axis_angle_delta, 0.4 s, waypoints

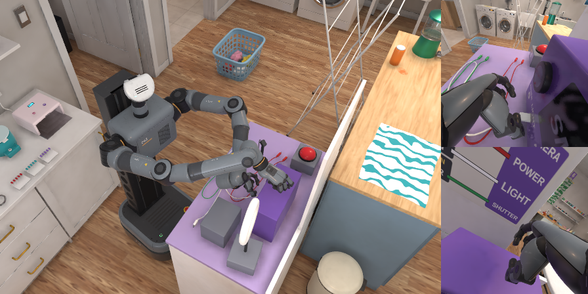R 738 128 1111, 22 11 -97, 97 6 23, 16, tips 17 24 108, 26 69 109, 6 44 75, -13 40 67. L 613 157 927, 64 21 -74, 52 -83 21, 21, tips 17 -21 108, 26 -72 109, 6 -44 75, -13 -41 67. Base. Camera 1092 -680 2421, -40 48 -78, 76 65 1

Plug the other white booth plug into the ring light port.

right position: -0.1 0.0 0.0; gripper: 1.6; thumb: 0.0 0.0 0.0; index: 0.0 0.0 0.0; middle: 0.0 0.0 0.0; ring: 0.0 0.0 0.0
left position: -5.2 -3.3 -1.1; rotation: 0.26 0.21 -0.94 26.4; gripper: 2.0; thumb: 0.0 0.0 0.1; index: 0.0 0.0 0.0; middle: 0.0 0.0 0.0; ring: 0.0 0.0 0.0
base: 0.0 0.0 0.0
